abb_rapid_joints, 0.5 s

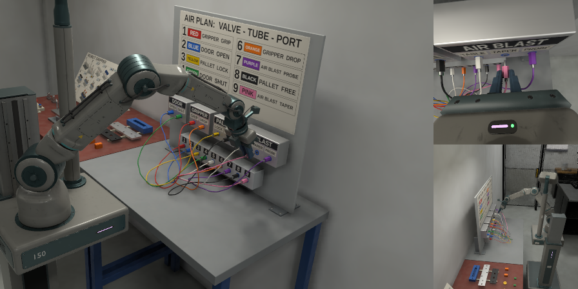R joints -51 40 30 83 -18 34 -7, 258 658 1072, 1 49 -87, 100 0 1, 15. Torso joints 573. Base. Camera 1134 -387 1686, -65 65 -40, 68 73 8
MoveAbsJ [-51.2,40.0,30.1,82.6,-17.8,33.6,-7.2], vmax, fine, tool0;
g_MoveTo 14.6;
Set_torso [573.3];
Set_base [0.0,0.0,0.0];

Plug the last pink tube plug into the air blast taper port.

MoveAbsJ [-51.2,40.7,30.3,81.4,-17.5,34.0,-7.4], vmax, fine, tool0;
g_MoveTo 0.0;
Set_base [0.1,0.0,0.0];
